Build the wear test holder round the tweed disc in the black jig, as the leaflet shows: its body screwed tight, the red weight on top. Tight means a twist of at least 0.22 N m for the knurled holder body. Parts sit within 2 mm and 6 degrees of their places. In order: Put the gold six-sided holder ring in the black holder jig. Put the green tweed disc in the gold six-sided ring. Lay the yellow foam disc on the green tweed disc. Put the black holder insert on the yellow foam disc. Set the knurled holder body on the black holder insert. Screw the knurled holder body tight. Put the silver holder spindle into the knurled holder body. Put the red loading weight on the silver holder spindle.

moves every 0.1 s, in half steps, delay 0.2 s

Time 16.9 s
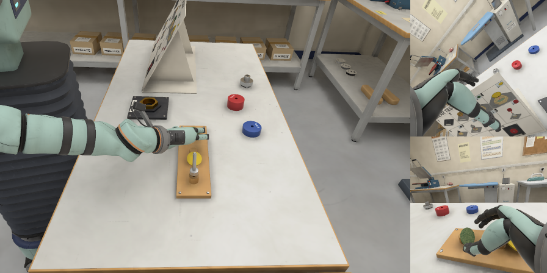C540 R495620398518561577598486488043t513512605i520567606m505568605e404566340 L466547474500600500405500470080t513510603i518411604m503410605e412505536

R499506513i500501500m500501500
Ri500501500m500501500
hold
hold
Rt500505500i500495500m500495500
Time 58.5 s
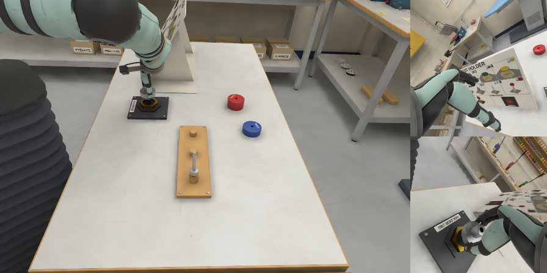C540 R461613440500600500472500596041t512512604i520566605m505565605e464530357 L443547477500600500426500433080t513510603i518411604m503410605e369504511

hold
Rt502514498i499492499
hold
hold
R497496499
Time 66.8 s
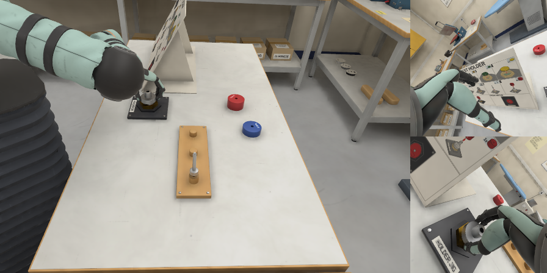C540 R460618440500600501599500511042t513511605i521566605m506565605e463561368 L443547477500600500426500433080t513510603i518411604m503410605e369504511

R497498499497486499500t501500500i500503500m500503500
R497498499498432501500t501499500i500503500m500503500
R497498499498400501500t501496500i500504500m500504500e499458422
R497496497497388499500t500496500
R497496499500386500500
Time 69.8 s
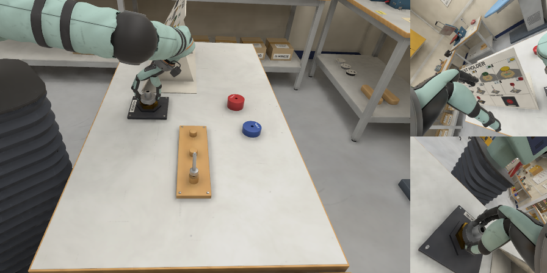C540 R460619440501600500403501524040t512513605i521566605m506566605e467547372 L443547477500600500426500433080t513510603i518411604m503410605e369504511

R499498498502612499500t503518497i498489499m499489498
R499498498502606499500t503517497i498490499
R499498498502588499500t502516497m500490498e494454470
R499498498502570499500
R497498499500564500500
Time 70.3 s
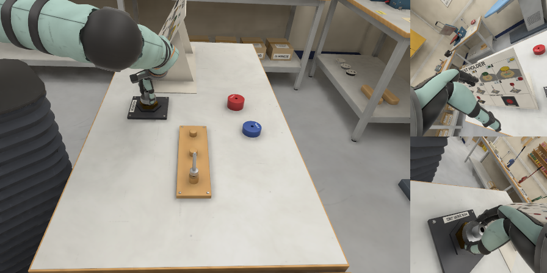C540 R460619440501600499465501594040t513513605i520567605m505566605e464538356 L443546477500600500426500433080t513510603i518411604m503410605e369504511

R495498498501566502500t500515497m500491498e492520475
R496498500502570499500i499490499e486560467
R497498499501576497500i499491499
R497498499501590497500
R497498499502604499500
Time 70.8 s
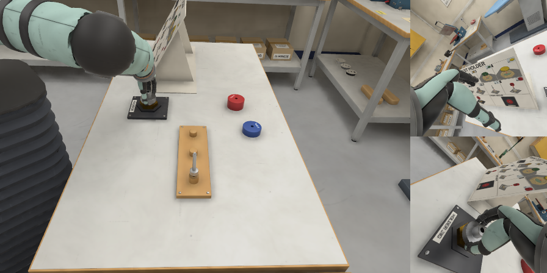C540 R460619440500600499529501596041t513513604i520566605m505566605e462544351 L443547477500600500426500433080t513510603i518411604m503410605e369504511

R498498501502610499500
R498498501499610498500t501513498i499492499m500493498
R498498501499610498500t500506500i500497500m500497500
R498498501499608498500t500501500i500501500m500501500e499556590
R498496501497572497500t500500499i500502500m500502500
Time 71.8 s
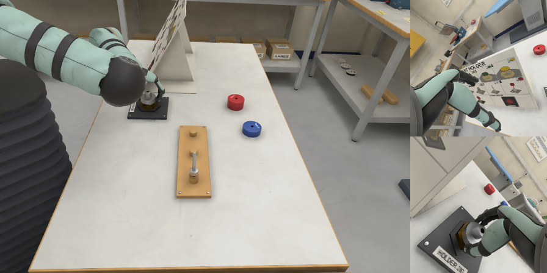C540 R460619440500600500599500513047t512509604i520569605m505568605e462566369 L443547477500600500426500433080t513510603i518411604m503410605e369504511

R497496499500386500500t500499500m500502500
R496496500501388502500
R496496502501398502500
R498494501503412501500e509434507
R498494501503420503500
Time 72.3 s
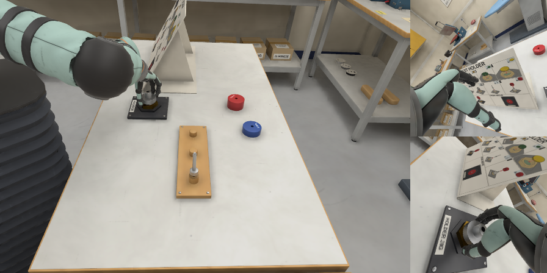C540 R460619439501600498532502595054t513506604i520572605m505572605e461547350 L443547477500600500426500433080t513510603i518411604m503410605e369504511

R500494500501424502500
R503494501500428500500e507502521
R499494503500428500500
R496494502501414502500
R496494502501398502500
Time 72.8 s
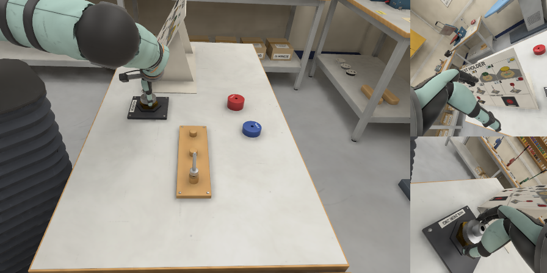C540 R461619439502600499462502592054t513506604i520572605m505572605e464541355 L443547477500600500426500433080t513510603i518411604m503410605e369504511

R496496502501392502500
R497496503498390501500t500503500i500498500m500498500
R496496502498390501500t500506500i500495500m500495500
R496496502497394499500
R498496501497432499500t500506500i500495500m500495500
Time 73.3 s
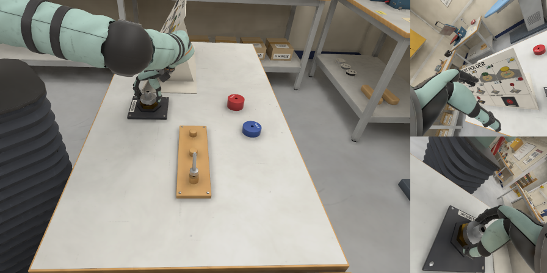C540 R460619440500600501401500517050t513508604i520570605m505571605e467550373 L443547477500600500426500433080t513510603i518411604m503410605e369504511

R497496499497474497500i500495500m500495500
Rt500506500i499497500m500497500
R499498498499500498500t500514498i499493499m500494498
Rt501522495i499490498m500491497
Ri499489498
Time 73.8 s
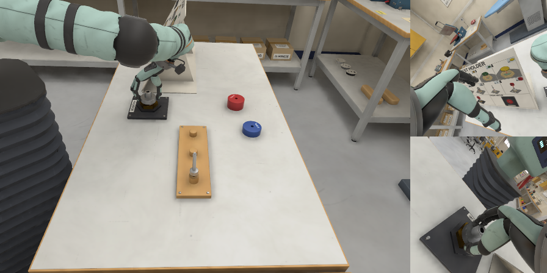C540 R460618440500600500401500486042t513512604i520567606m505567605e467551380 L443546477500600500426500433080t513510603i518411604m503410605e369504511

R497496499500504500500t502522495i499487498m500488497
R497496499500542500500t502521496
R497498499499586498500t502520496m500489498e499490437
R498498496501606497500t502519496i499489498m500490498
R498496496502610499500t502517497i499490499m500491498
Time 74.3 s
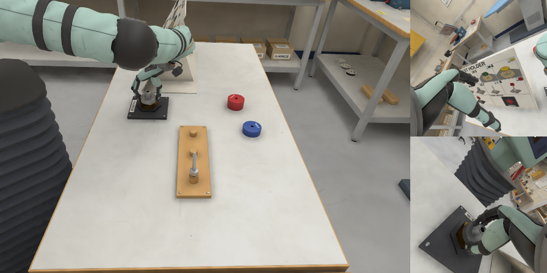C540 R460619440501600499402501518040t512514604i520567605m505566605e467549373 L443547477500600500426500433080t513510603i518411604m503410605e369504511

R499498498502610499500t503516497i499491499e488474427
R500498500502610499500t504515497m500492498
R499498498502598499500t503514498m500492499
R499498498502582499500
R497498499502574499500t501516498i498490499m500491499
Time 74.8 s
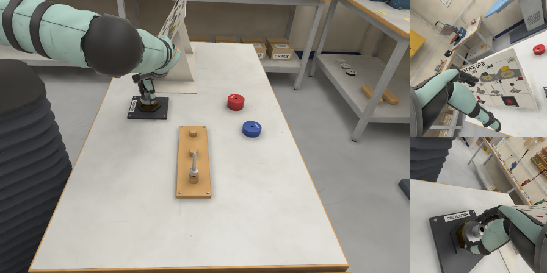C540 R461619440501600499463501593040t514514604i521567605m505567605e464541355 L443546477500600500426500433080t513510603i518411604m503410605e369504511

R493498499501574502500t501516497i498489499m500491498e488528472
R494498501500580500500e481570467
R497500499501586497500i499490499
R497498499503598497500e488574503
R498498501501608497500
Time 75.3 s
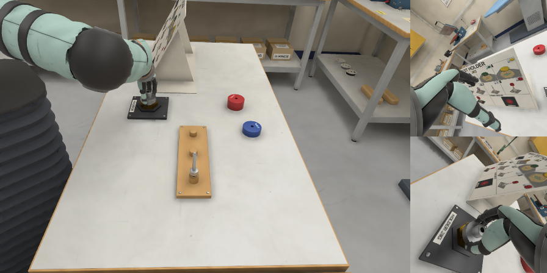C540 R460619440499600498527502596040t513513604i520567605m505566605e461546350 L443547477500600500426500433080t513510603i518411604m503410605e369504511

R498498501501612497500
R498498501501612497500t501511498i499494499m500495499
R498498501499612498500t500503500i500499500m500499500
R499498503499596498500t499500500i500501500m500501500
R499498503498552496500t500499500i500502500m500503500
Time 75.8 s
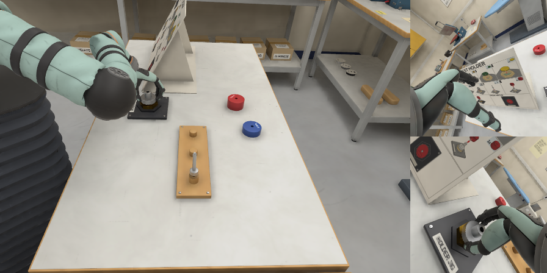C540 R460619439499600500599501516041t514512604i521566605m505565605e459570363 L443547477500600500426500433080t513510603i518411604m503410605e369504511

R499498503498504496500i500503500m500503500
R498496501499448498500t501499500i500504500m500504500
R497496499500408500500t501496500i500505500m500504500e509448426
R497496499500392500500i499503500
R498496501500388500500t500496500m500502500
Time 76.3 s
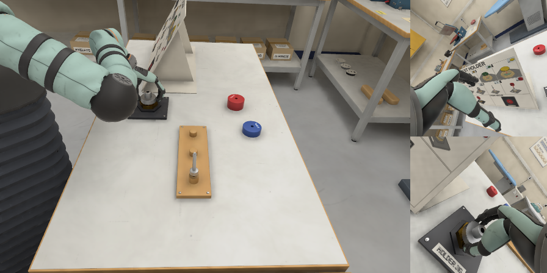C540 R460619440500600500595500530049t513509604i521571605m505570605e459569361 L443547477500600500426500433080t513510603i518411604m503410605e369504511

R498494501500386500500t500499500
R496496500501390502500
R496494502503402503500e510426489
R498494501503410503500
R500494500503416501500
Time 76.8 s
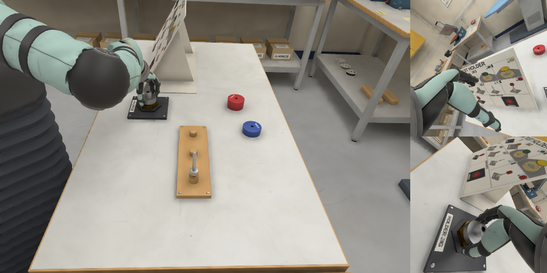C540 R460619439501600498524502597053t513506604i520572605m505572605e461549349 L443547477500600500426500433080t513510603i518411604m503410605e369504511

R503494501501420502500
R501494502501418502500t499501500
R497494503501406502500
R496494502501396502500
R494494502501390502500
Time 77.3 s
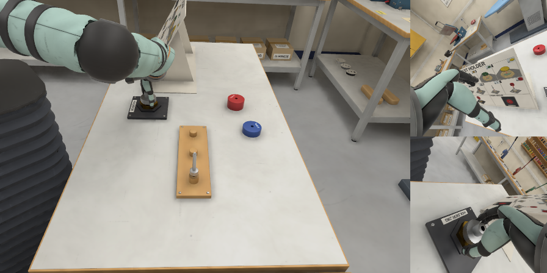C540 R461619439501600499446502584053t513506604i520572605m505572605e464546356 L443547477500600500426500433080t513510603i518411604m503410605e369504511

R494496502499390503500t500503500i500498500m500498500
R494496502498390501500t500505500i500495500m500495500
R496496502498394501500t500505500
R496494502497430499500t500505500i500495500m500495500
R498494501499474498500t500504500i500498500m500501500
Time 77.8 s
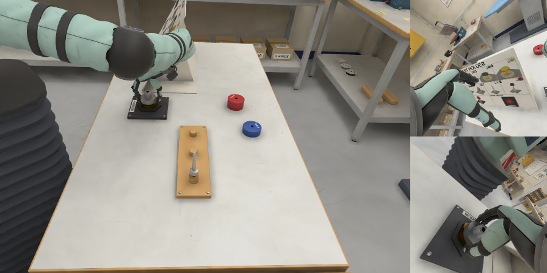C540 R461619440500600500400500498046t512510604i520569605m505569605e466553376 L443547477500600500426500433080t513510603i518411604m503410605e369504511

Rt500502500m500499500
Rt501510499i500495500m500495499
Rt501518497i499490499m500489498
Rt502521495i499488498m500488497
R497498499500504500500t502521495i499487498m500487497
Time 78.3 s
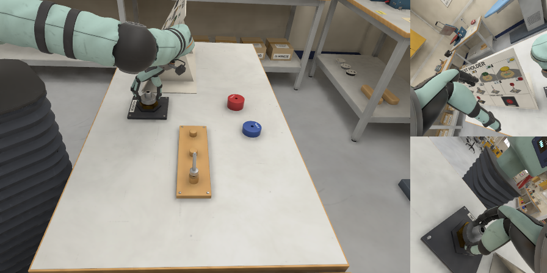C540 R461619440500600500401500486042t512513604i520568606m505568605e466553379 L443546477500600500426500433080t513510603i518411604m503410605e369504511

R497498499500542500500
R497496499499584498500t502520496e498492440
R497496497500604500500t502519496m500489497
R497498497502610499500t502518497i499489499m500490498
R499498498502612499500t502516497i499490499e487472420
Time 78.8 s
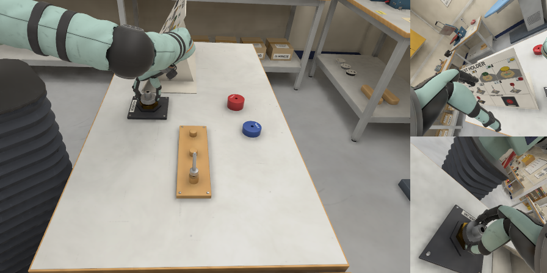C540 R460619440501600499407501538040t512514604i520567605m505567605e466552368 L443547477500600500426500433080t513510603i518411604m503410605e369504511

R500498500500610500500t503515497i499491499m500491498
R499498498500600500500t502514498
R499498498502586499500m500492498
R497498499502580499500e492492477
R495498498502580499500e485534470
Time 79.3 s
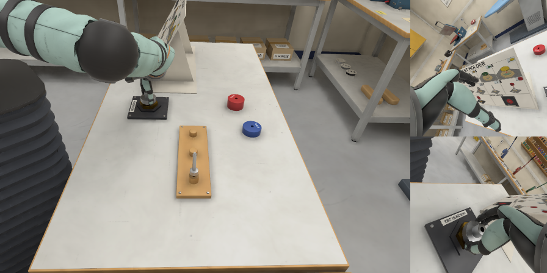C540 R461619440501600498471502596041t513514604i521567605m506567605e463544354 L443546477500600500426500433080t513510603i518411604m503410605e369504511

R496498500502584499500t501516497m499492498e480566474
R497498499502592499500
R497498499501602497500
R498498501501610497500
R499498503501612497500t502516497i498490499m500491499
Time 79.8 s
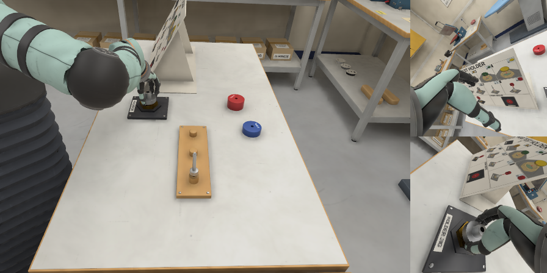C540 R460619439499600499558501582040t513514604i521567605m505566605e459557349 L443546477500600500426500433080t513510603i518411604m503410605e369504511

R498498501499612498500t501509499i499495500m500496500
R500498500499612498500t500501500i500501500m500501500e489574590
R499498503498584496500t499500500i500502500m500502500
R499496503498540496500t500499500i500503500m500503500
R498496501499486498500i500503500m500503500
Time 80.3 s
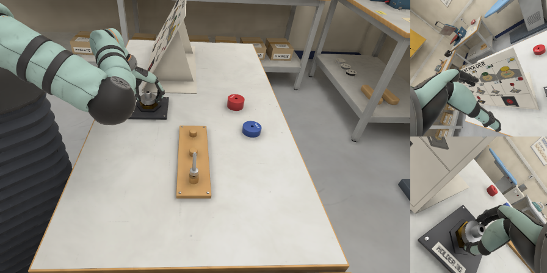C540 R460619439499600501600501503043t512511604i520567606m505566605e457574364 L443547477500600500426500433080t513510603i518411604m503410605e369504511

R498498501499432498500t502499500i500503500m500504500
R497498499499400498500t501496500i500503500m500504500
R497496499500390500500
R497494499500388500500t500496500e509414431
R496496500501388502500t500499500m501501500
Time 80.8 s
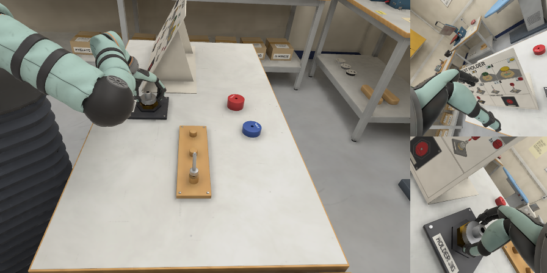C540 R461619440500600499584501555052t513507604i520571606m505571605e458566355 L443547477500600500426500433080t513510603i518411604m503410605e369504511

R496496502501394502500
R498494501503404501500
R500494500503412503500e516436513
R500494500502416504500
R503494501500416500500
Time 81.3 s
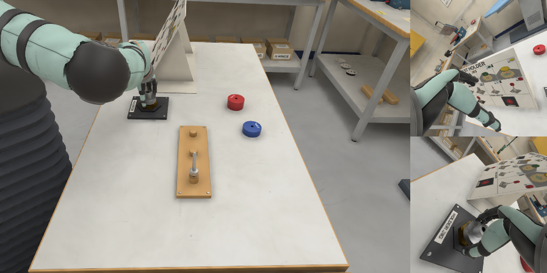C540 R460620439501600499503501600054t513506604i520572606m506572605e461547349 L443547477500600500426500433080t513510603i518411604m503410605e369504511

R499494503501412502500
R496494502502402504500
R494494502501392502500
R494496502501388502500
R494496502499388503500t500505500i500496500m500496500
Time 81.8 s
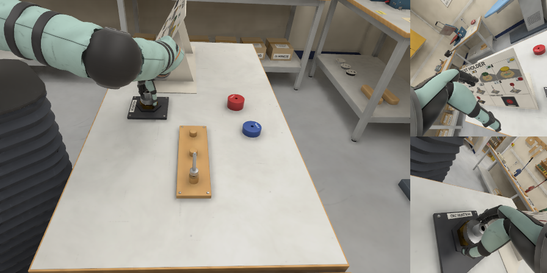C540 R461619439501600500432501573054t513506604i520572606m506572605e464548356 L443547477500600500426500433080t513510603i518411604m503410605e369504511

R496496502498390501500m500495500
R496496502497406499500t499505500i500496500e505500583
R496496502497448499500t499505500i500495500m500498500
Ri500498500m500501500
Rt500504500i499500500
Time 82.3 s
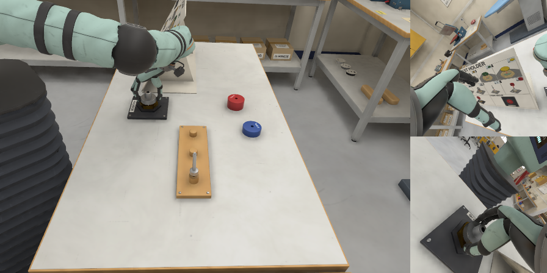C540 R460619440500600500401500488046t513510604i520569606m506568605e466553378 L443547477500600500426500433080t513510603i518411604m503410605e369504511

Rt501506499i499497499m500496499
Rt501514498i499492499m500492499
Rt502521496i499488499m499488498
R497496499500516500500i499488499
R497496499500560500500t502521495i499487498m500488497
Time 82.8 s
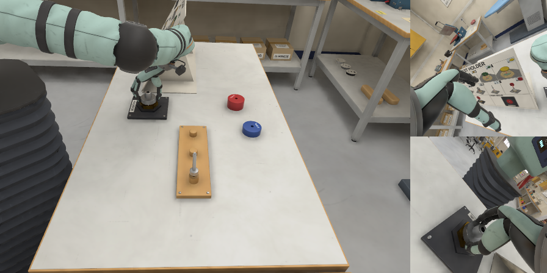C540 R461619440500600500401500486041t512514604i520568605m505567605e466553380 L443547477500600500426500433080t513510603i518411604m503410605e369504511

R497496499501596497500
R498496496502608499500t503520496m500489498
R499496498502610499500t503519496i499489498m500490498
R499496498502612499500t503518496e487466425
R499498498502606499500t503516497i499490499m500491498
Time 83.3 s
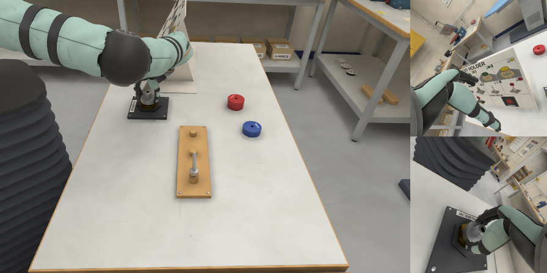C540 R460619440501600499422501563040t512514604i520567605m505567605e464551361 L443547477500600500426500433080t513510603i518411604m503410605e369504511

R499498498502594499500t502515497
R497496499502584499500i499491499m499492498
R496498500500580500500t501514498e490508476
R494498501500582500500e481554471
R496496500502588499500
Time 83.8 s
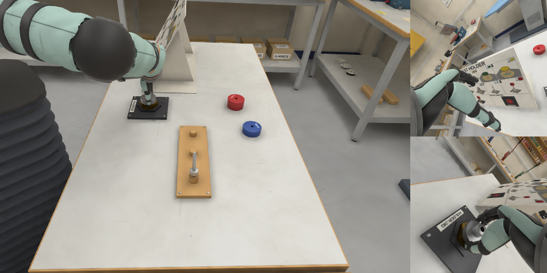C540 R460619440500600498499502600040t513514604i521567605m505566605e462545351 L443547477500600500426500433080t513510603i518411604m503410605e369504511

R497496499501600497500t502516497i499491499
R498496501501608497500
R498496501503612497500
R498496501501612497500t501512498i499493499m500494499
R498498501499612498500t500504500i499498500m500498500
